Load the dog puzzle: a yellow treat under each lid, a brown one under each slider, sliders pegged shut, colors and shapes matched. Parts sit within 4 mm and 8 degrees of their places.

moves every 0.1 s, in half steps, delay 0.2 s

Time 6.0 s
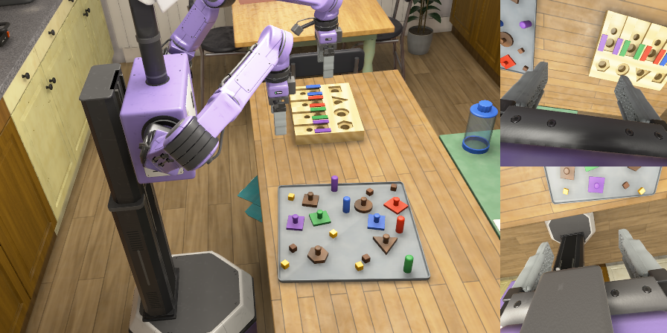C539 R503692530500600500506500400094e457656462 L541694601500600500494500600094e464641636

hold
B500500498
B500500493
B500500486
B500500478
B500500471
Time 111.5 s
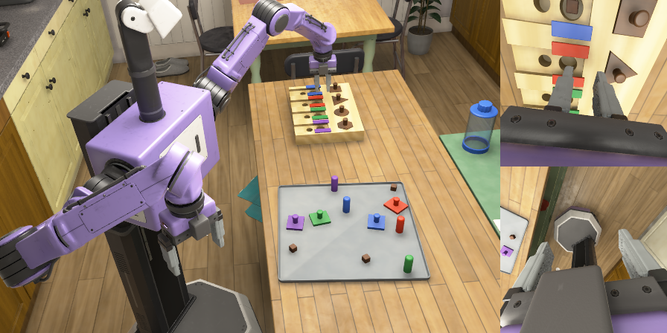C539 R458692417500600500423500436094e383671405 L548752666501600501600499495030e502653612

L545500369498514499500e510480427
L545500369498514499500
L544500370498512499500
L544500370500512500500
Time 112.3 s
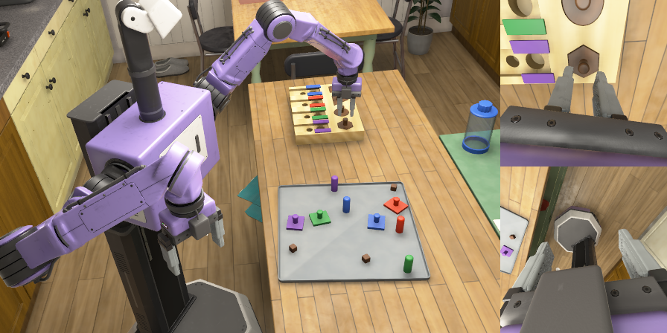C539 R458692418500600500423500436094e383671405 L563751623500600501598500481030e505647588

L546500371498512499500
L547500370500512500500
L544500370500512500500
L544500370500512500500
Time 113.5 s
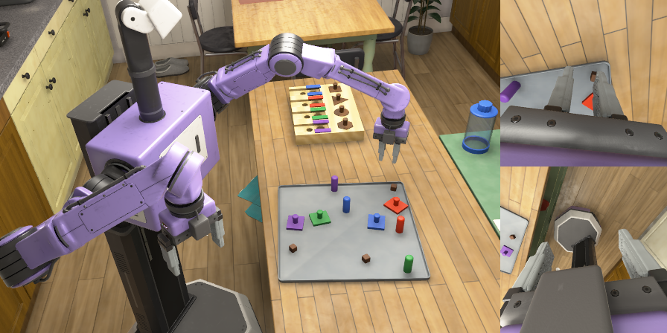C539 R458692417500600500423500436094e383671405 L586753558500600501592500460030e511658558

L508516473
L503508488
hold
hold
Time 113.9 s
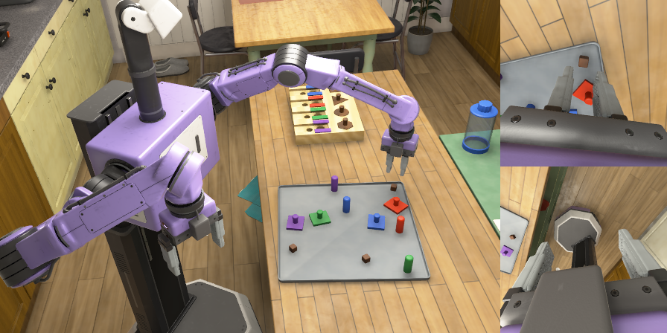C539 R458692417500600500423500436094e383671405 L589756549500600500590500456030e513664555

hold
L500524500500498500500
L499550502500496500500
L497566501500496500500
L500564500
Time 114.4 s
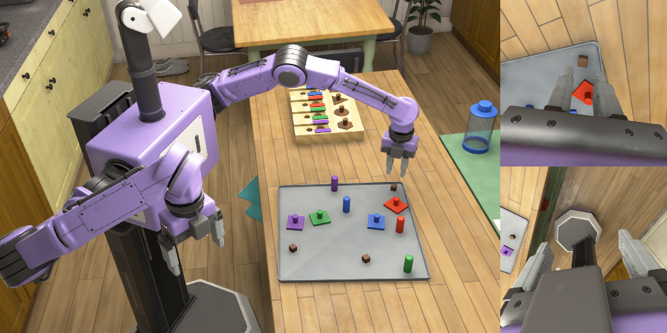C539 R458692417500600500423500436094e383671405 L589758549500600500590500457030e513665555

L500552500
L500540500e508526493
L500524500
L500514500
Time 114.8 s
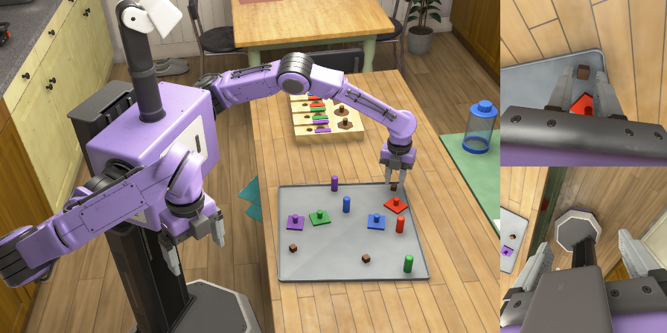C539 R458692417500600500423500436094e383671405 L589768549500600500591500458030e516670554

L500506500
hold
hold
L499500502500500500483
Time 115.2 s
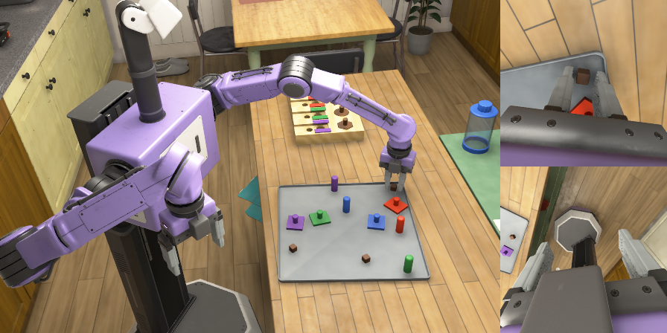C539 R458692417500600500423500436094e383671405 L589770549500600500591500458030e517673554

hold
hold
hold
hold
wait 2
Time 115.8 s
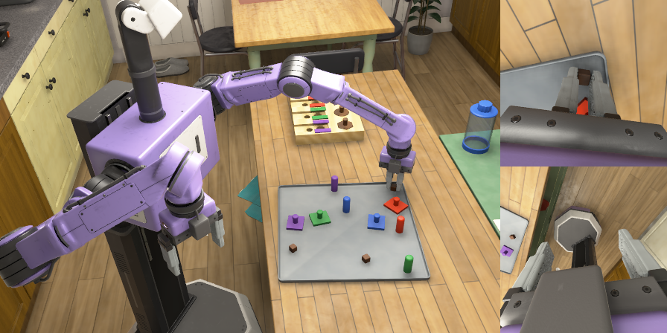C539 R458692417500600500423500436094e383671405 L589771549500600500591500458016e516673554

hold
L499476502500496500500
L497450505500494500500
L491420523500492500500
L481406544500490500500
L469410574500488500500
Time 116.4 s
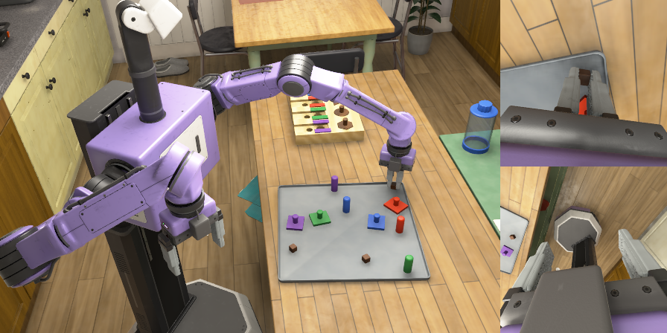C539 R459692417500600500423500436094e383671405 L589768549500600500591500460016e516671554

L458426597500488500500e463424531
L451450616500488500500e467434537
L447470625499488502500e471444542
L447484630501488503500
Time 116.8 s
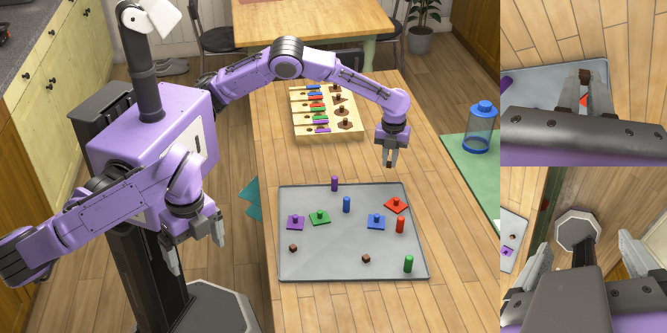C539 R458692417500600500423500436094e383671405 L584753559501600500594499465016e510658558

L447494630501486503500
L446498632502486501500
L446500632500488500500
L446500632500488500500
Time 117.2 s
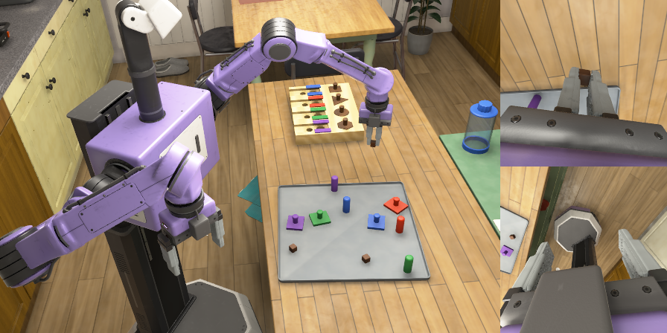C539 R458692417500600500423500436094e383671405 L576749580500600500596500472016e506649566

L446500632500488500500e488484557
L445500629502488501500
L447500630502488501500
L447500630502488501500
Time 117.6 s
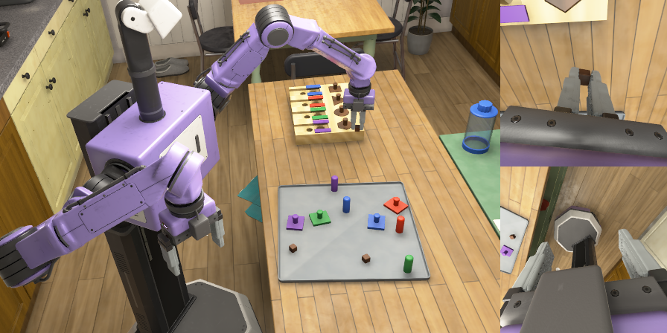C539 R458692418500600500423500436094e383671405 L567749603501600499598499479016e503645577

L446500632500486500500
L444500631500486500500
L444502631502488501500e494506564
L447502630502488501500e495512562
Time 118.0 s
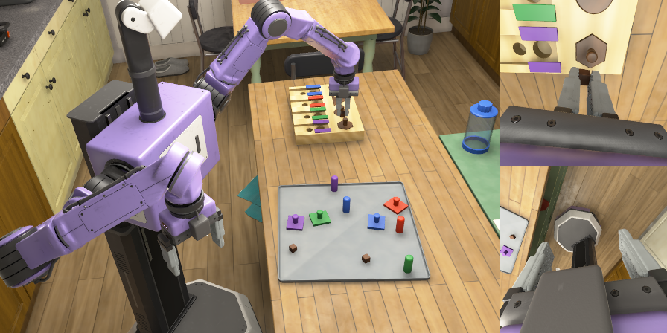C539 R458692417500600500423500436094e383671405 L558749625501600500599499487016e501644587

L448504628502488501500e496516564
L448508626500486500500e493520570
L451514621500488500500
L457526604500490500500
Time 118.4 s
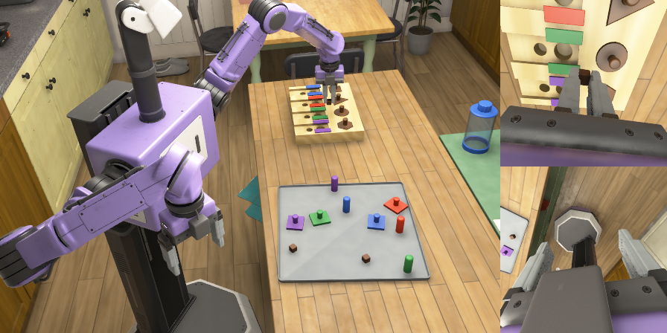C539 R458692417500600500423500436094e383671405 L549749647500600500600500494016e500645599

L468534580502492501500
L481538549
L491532524
L497522507
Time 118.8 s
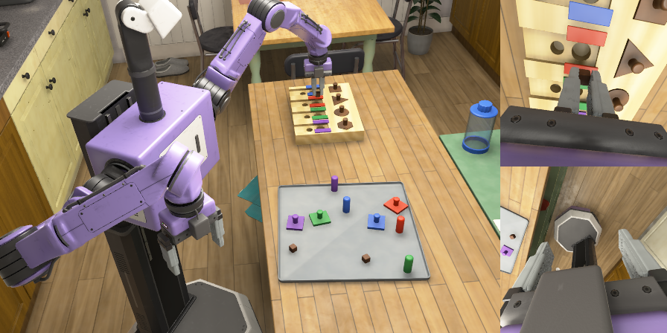C539 R458692418500600500423500436094e383671405 L541753665500600499600500500016e499650610

hold
hold
hold
L499518497
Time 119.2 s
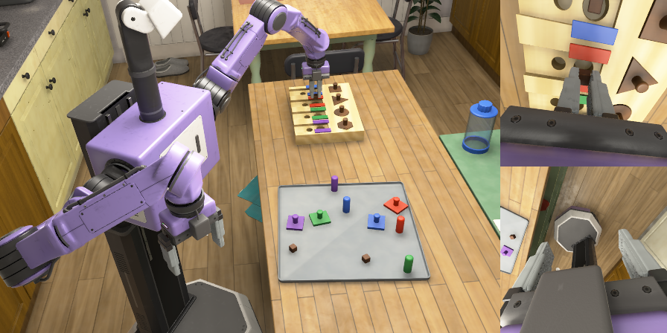C539 R458692417500600500423500436094e383671405 L540757668500600500600500501016e500652613

L499534497
L499542497
L500536500
L500524500
